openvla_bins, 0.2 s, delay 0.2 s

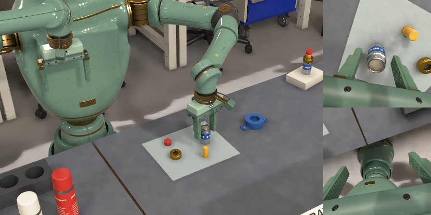R -272 -74 1454, 3 82 57, -92 24 -30, 110. L 136 74 1580, 4 82 56, -76 39 -52, 54. Base. Camera 1004, -3 -83 -56

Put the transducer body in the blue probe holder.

128 128 128 128 128 128 255 128 128 128 128 128 128 0 128 128 128
